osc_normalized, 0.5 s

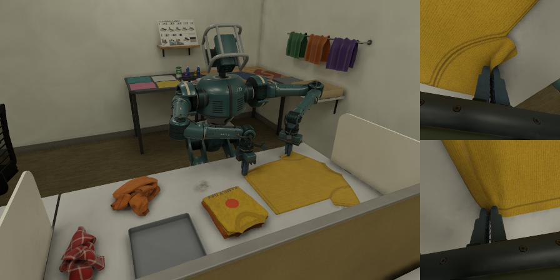R 415 -38 14, 0 -1 -100, 100 3 0, 4. L 337 262 15, -1 0 -100, -84 -54 1, 4. Base. Camera 1302 -537 706, -84 30 -46, 34 94 0

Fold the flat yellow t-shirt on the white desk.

[0.010, 0.000, 0.035, 0.001, 0.032, 0.002, 0.93, 0.013, 0.002, 0.095, -0.001, 0.025, -0.080, 1.00, 0.000, 0.000, 0.000]
